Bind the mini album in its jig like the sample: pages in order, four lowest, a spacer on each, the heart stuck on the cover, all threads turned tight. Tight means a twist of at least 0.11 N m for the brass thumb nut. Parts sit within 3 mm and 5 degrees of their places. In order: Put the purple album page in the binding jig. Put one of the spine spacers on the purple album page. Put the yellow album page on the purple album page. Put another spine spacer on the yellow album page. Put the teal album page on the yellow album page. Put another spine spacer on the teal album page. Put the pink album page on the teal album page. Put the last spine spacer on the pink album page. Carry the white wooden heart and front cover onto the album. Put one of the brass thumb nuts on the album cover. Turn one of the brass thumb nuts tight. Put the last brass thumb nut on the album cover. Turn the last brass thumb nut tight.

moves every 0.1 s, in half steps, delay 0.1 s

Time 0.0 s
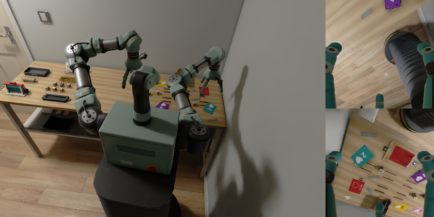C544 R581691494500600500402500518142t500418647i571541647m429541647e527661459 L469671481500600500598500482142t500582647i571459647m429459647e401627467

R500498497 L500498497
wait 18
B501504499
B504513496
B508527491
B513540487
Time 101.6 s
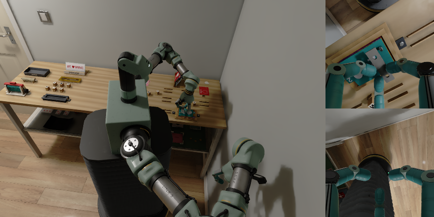C544 R575691338500600501421501439036t500474633i523513633m477513633e535645280 L548738495490599503401490511018t500521633i512491631m488491631e509656543

L477504499500500503500
L479502498
L484500499
L490500500
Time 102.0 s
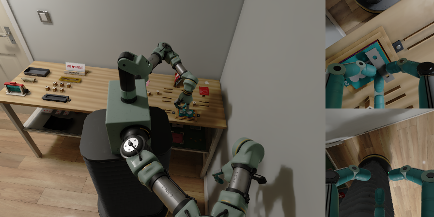C544 R575691338500600501420501439036t500474633i523513633m477513633e535645280 L545739495489599502401489511018t500521633i512491631m488491631e507657543

L496502501
L497504500
L497506500
L497506500
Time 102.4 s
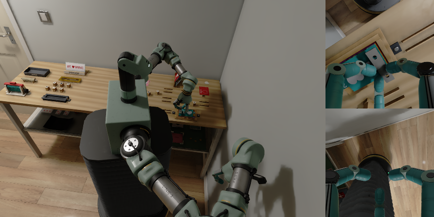C544 R575691338500600501420501439036t500474633i523513633m477513633e535645280 L545739495489599502401489511018t500521633i512491631m488491631e507657543

hold
hold
hold
hold
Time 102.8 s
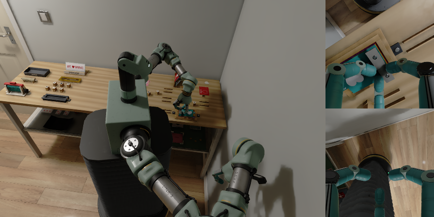C544 R575691338500600501420501439036t500474633i523513633m477513633e535645280 L544740495489599502401489511018t500521633i512491631m488491631e507657543

L499506498
L500512500503500500500
L500518500
L498516501
L497512500
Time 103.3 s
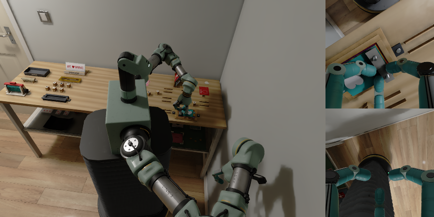C544 R575691338500600501420501439036t500474633i523513633m477513633e535645280 L545743495488599504401488511018t500521633i512491631m488491631e509659543

L497508500
hold
hold
hold
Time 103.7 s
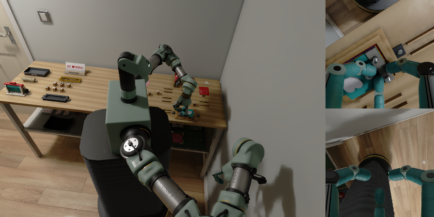C544 R575691338500600501421501439036t500474633i523513633m477513633e535645280 L545744495489599504401488511018t500521633i512491631m488491631e509659543

hold
Lt500496498i500502500m500502500
Lt500498499i503500501m498500501
Lt500500499i506499502m495499502
Lt500501500i507498502m494498502
Lt500501500i507498502m494498502
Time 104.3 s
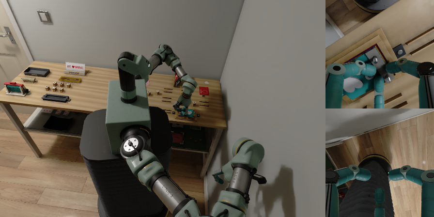C544 R575691338500600501420501439036t500474633i523513633m477513633e535645280 L545744495489599504401488511019t500521633i513491631m486491631e509659543

Li506498502m495498501
Li505498502m495498501
hold
L498494501t500504500i508495501m493496500
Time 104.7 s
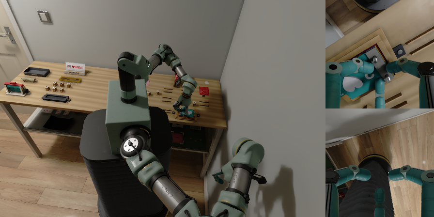C544 R575691338500600501420501439036t500474633i523513633m477513633e535645280 L545744495489599504401488511027t500522633i518490632m481489632e509659543

L497484500i509495501m493496500
L497470500500500497500i508495501m495497500
L497456500499500491500i501499500m501500500
L495452496495500484500t500501500i497501500
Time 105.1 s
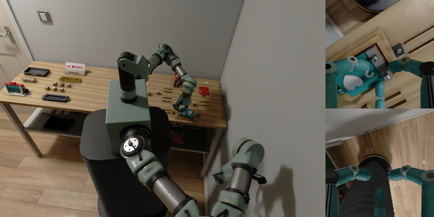C544 R575691338500600500420500439036t500474633i523513633m477513633e535645280 L545741495489599504401489511041t500525633i527485633m474486633e507657543

L489456491493500480500
L487468489493500483500
hold
L495492496
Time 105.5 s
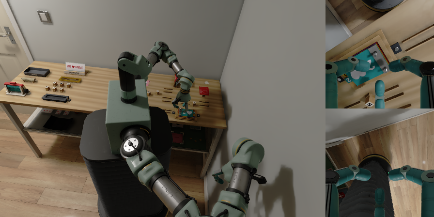C544 R575691338500600501421501439036t500474633i523513633m477513633e535645280 L544735494499600500401499511037t500526633i523486633m477487632e501656546

hold
L499498498
hold
B500500501
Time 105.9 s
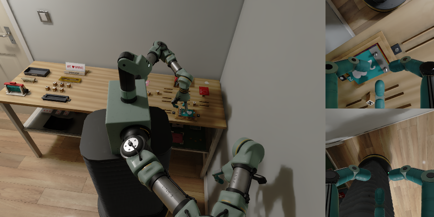C544 R575691338500600501421500439036t500474633i523513633m477513633e535645280 L543735493500600500401500511037t500526633i523487633m477487632e501656546

B498500508
B495500521
B491499537
B487499551
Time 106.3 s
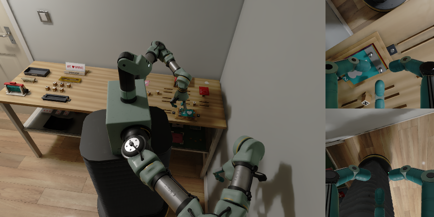C544 R577691343500600501424500435036t500474633i523513633m477513633e540645284 L538735497499600500400499506037t500526633i523487633m477487632e492656547

B484498563
B482498573
B481498579
B481498581
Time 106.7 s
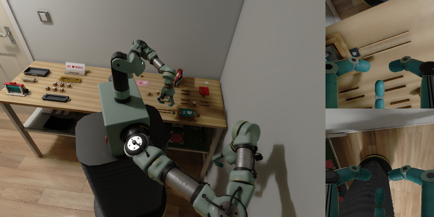C544 R579691360500600501435501424036t500474633i523513633m477513633e551645293 L516735506500600500401500490037t500526633i523487633m477487632e468656548

B481498578
B482498573
B484499565
B487499554
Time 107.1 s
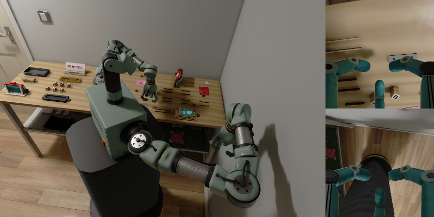C544 R579691383500600500452500412036t500474633i523513633m477513633e566645312 L487735512500600499405500469037t500526633i523487633m477487632e430656544

B490499540
B494499524
hold
hold
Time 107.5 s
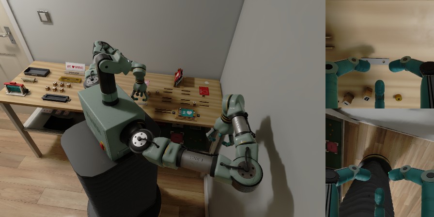C544 R577691394500600500462500408036t500474633i523513633m477513633e572645324 L472735513500600499408500460037t500526633i523487633m477487632e410656537

hold
hold
hold
L497494512500474500500
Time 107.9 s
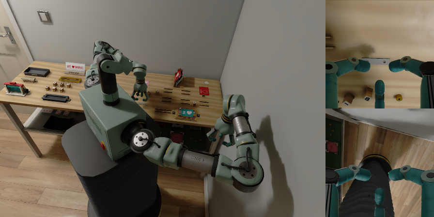C544 R578691394500600501461500408036t500474633i523513633m477513633e572645324 L473735513500600499408500460037t500526633i523487633m477487632e410656537

L500494527500444500500
L502490550500408500500
L503490562500384500500
L502488570500370500500
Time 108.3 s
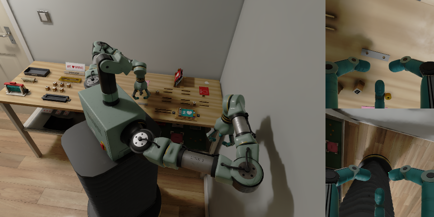C544 R578691394500600501461501408036t500474633i523513633m477513633e572645324 L473734518500600499426499433037t500526633i523487633m477487632e408657537

L502488573500364500500
L502488573501362502500
L502490573501362502500
L502492573501362502500
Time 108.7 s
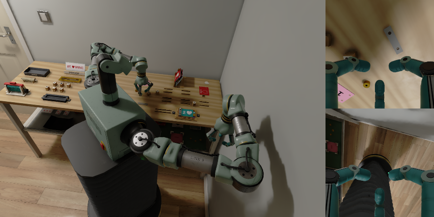C544 R578691394500600501461501408036t500474633i523513633m477513633e572645324 L474732530500600499494499400037t500526633i523487633m477487632e405659537

L503494575502364499500
L503496575502364499500e507506502
L503498575502364499500e512504503
L503500575501362502500
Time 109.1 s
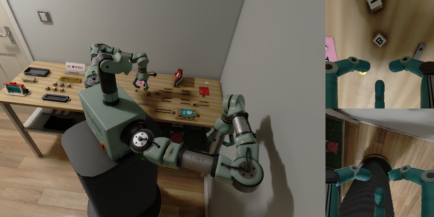C544 R578691394500600501461501408036t500474633i523513633m477513633e572645324 L475732544500600499573499432037t500526633i523487633m477487632e405660537

L503502575501362502500
L503502572501362502500
L503504572502362499500
R499498498 L503506572502362499500
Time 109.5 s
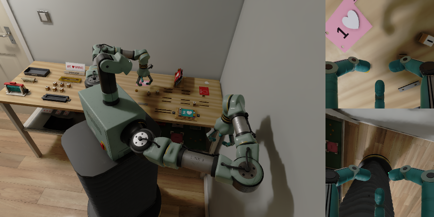C544 R578691394500600501461500408036t500474633i523513633m477513633e572645324 L475732555500600499600500494037t500526633i523487633m477487632e408662537

L502508573502362499500
L503510572500364500500
L502512570500364500500
L502516568501362502500
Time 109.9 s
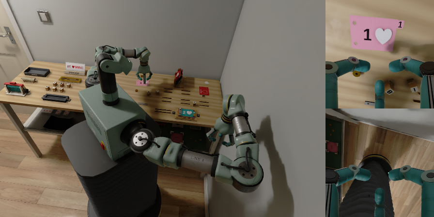C544 R578691394500600501461501408036t500474633i523513633m477513633e572645324 L476734567500600499575500567037t500526633i523487633m477487632e412665537

L502520563501366502500
L501526549501390502500
L501528532502422499500
L501522514502458499500
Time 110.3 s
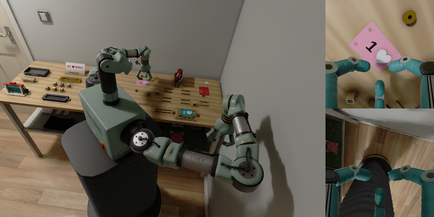C544 R578691394500600501461500408036t500474633i523513633m477513633e572645324 L477739578500600499508501600037t500526633i523487633m477487632e419669538

hold
hold
hold
hold
hold
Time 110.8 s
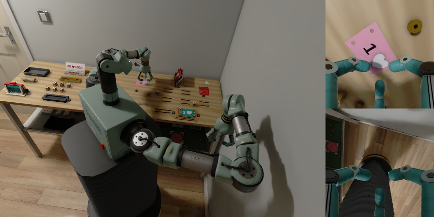C544 R578691394500600501461501408036t500474633i523513633m477513633e572645324 L477741579500600500500500600037t500526633i523487633m477487632e420671538

L498512497500498500500
L496526498500496500500
L496536498
L499532498
L499524498
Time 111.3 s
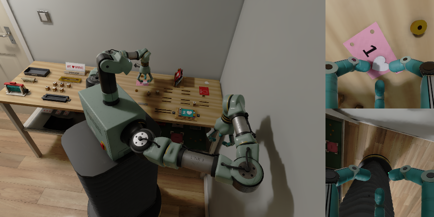C544 R578691394500600501461501408036t500474633i523513633m477513633e572645324 L476745579500600500498500600037t500526633i523487633m477487632e420673537

L500516497
L499510498
hold
hold
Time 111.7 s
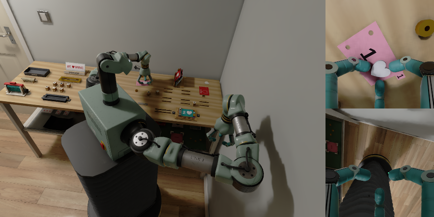C544 R578691394500600501461500408036t500474633i523513633m477513633e572645324 L477748579500600500498500600037t500526633i523487633m477487632e421674537

L499498498
Lt500497500i496502500m503502500
Lt500496500i495503500m504502500
Lt500496500m504502500
Lt500496500i495503500m504502500
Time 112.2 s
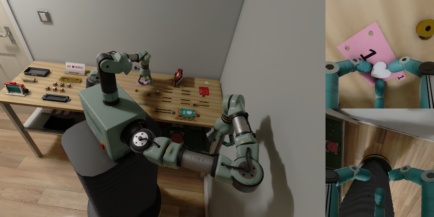C544 R578691394500600501461501408036t500474633i523513633m477513633e572645324 L477748579500600500498500600032t500524633i521488633m479488633e421674537

Li495503500m504503500
Lt500497500i495503500m504503500
Lt500501499i499501499m501501499
Lt500497497i495503496m505503496
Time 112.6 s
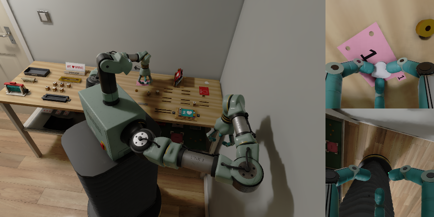C544 R578691394500600501461501408036t500474633i523513633m477513633e572645324 L477748579500600500498500600025t500521634i517490634m482490633e421674537

hold
L499492498t500495498i494503497m506503497
L498482497t500494498i493504497m507503497
L498468497t500494497i493505496m508504496
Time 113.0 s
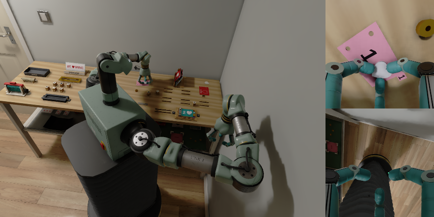C544 R578691394500600501461500408036t500474633i523513633m477513633e572645324 L477748579500600500498500600024t500522633i516491633m482490632e421674537

L498456497t500494497i492506495
L499446498t500493496i491506494m509505495
L499442498
L499456498t500492496i490507493m511506494
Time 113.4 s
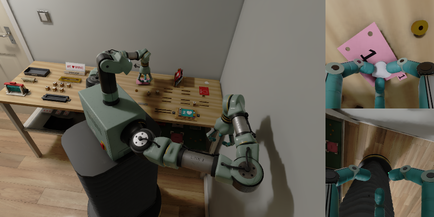C544 R578691394500600501461500408036t500474633i523513633m477513633e572645324 L476742579500600500498500600024t500521633i516490633m482490633e419670538

L499474498t500492495i489508492m511506493
Lt500491495m512506492
Lt500490494i488508491m513507491
Li487509491
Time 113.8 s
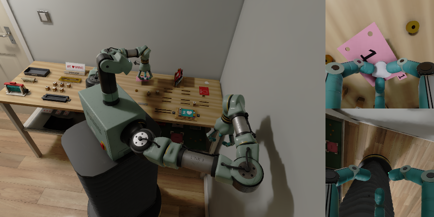C544 R578691394500600501461501408036t500474633i523513633m477513633e572645324 L476737579500600500498500600024t500521633i516490633m482490633e419669538

Lt500489493i487509490m514508490
L511492485500504500500i486510489m515508490
L531484465500510500500
L562478435500518500500t500488493m515508489
L588476411500524500500i485510489m516508489
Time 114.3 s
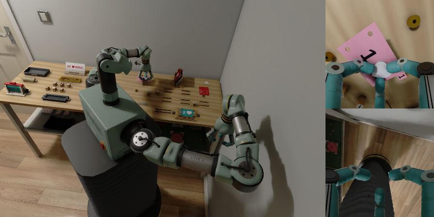C544 R578691394500600501461500408036t500474633i523513633m477513633e572645324 L479736576500600500501500600024t500521633i516490633m482490633e420669538

L606478390500526500500t500488492i485510488
L614478382500526500500i485511488m516509488
L616480381500526500500
L616482381500524500500
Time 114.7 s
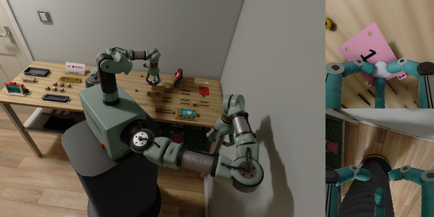C544 R578691394500600501461500408036t500474633i523513633m477513633e572645324 L496733559500600500515500599024t500521633i516491633m482490633e427668538

L616486381500520500500
L616490381500516500500
L616494381500512500500
L616498381499510498500
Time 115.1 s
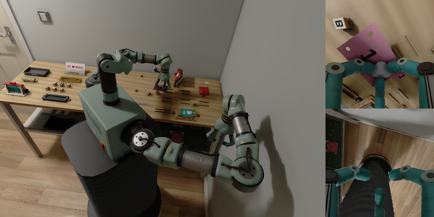C544 R578691394500600501461500408036t500474633i523513633m477513633e572645324 L516731540500600500527500596024t500521633i516491633m482490633e443668536

L616502381
L616504381
L614508382500498500500
L614512382500494500500
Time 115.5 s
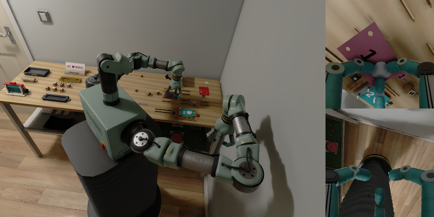C544 R578691394500600501461500408036t500474633i523513633m477513633e572645324 L538732518500600500530500595024t500521633i516491633m482490633e468669526

L614516382500488500500
L614518382499484498500
L602518396500482497500
L582516415500482497500
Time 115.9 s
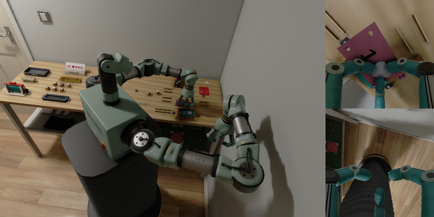C544 R578691393500600501461501408036t500474633i523513633m477513633e572645324 L555735500499600500524501597024t500521633i516491633m482490633e483671515

L551512445502486499500
L526506471
hold
hold
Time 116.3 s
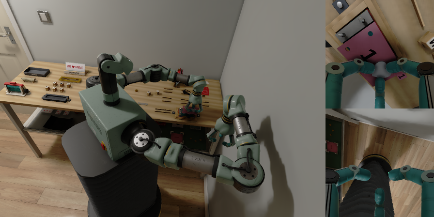C544 R578691393500600501461501408036t500474633i523513633m477513633e572645324 L564737491500600500516500599024t500521633i516491633m482490633e494673504

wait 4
L496496501
hold
hold
L482498503
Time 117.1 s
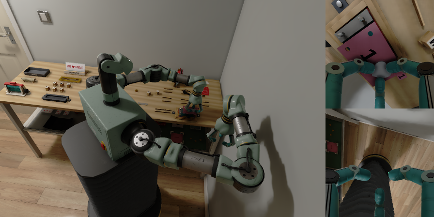C544 R578691393500600501461501408036t500474633i523513633m477513633e572645324 L564737491500600500516500599024t500521633i516491633m482490633e494673503

L470500502
L462502503500498500500i486512488
L466502500
L476500501
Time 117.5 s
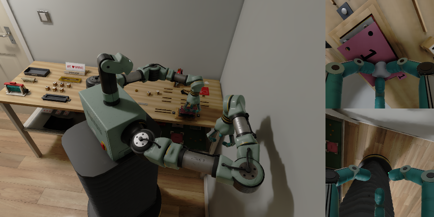C544 R578691393500600501461501408036t500474633i523513633m477513633e572645324 L560738492500600500516500599024t500521633i516491633m482490633e492674506

L484500502
L492502499
L494504499
L497506500
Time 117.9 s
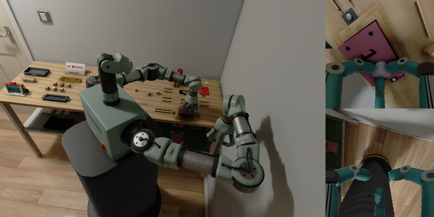C544 R578691393500600501461501408036t500474633i523513633m477513633e572645324 L558738492500600500515500599024t500521633i516491633m483490633e489674509

L496508501
hold
hold
hold
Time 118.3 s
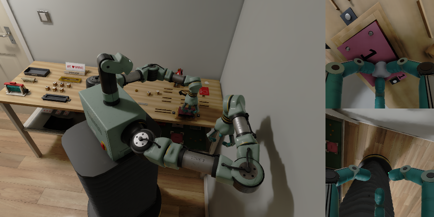C544 R578691393500600501461501408036t500474633i523513633m477513633e572645324 L558740492500600500515500599024t500521633i516491633m483490633e489675509

hold
L497504500500500497500
L499512498
L499516498
L497512500502500499500
hold
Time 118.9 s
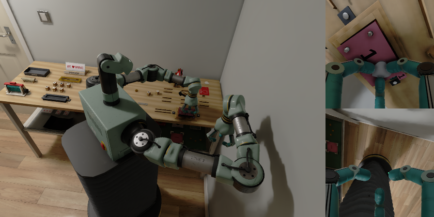C544 R578691393500600501461501408036t500474633i523513633m477513633e572645324 L558741492501600500515499599024t500522633i516491633m483490633e489676509

L497502500
hold
hold
Lt500490494i489509492m513506492
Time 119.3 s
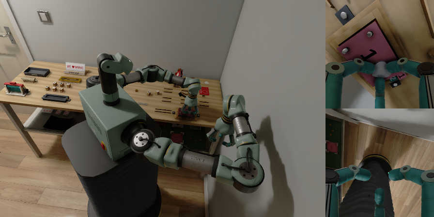C544 R578691393500600501461501408036t500474633i523513633m477513633e572645324 L558743492501600501515499599024t500522633i516491633m483491633e489677508

Lt500496498i496503498m505502498
Lt500501500i501500500m499500500
Lt500503500i502499500m498499500
Lt500503500i503498500m497498500
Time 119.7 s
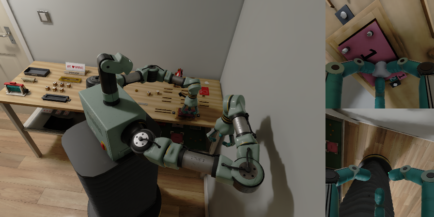C544 R578691393500600501461501408036t500474633i523513633m477513633e572645324 L558743492501600501515499599025t500522633i516491633m482491633e489677508

Lt500501500i503498500
Lm499499500
hold
L497494500t500502499i503498499m497498499
L497488500
L497478500m498498500
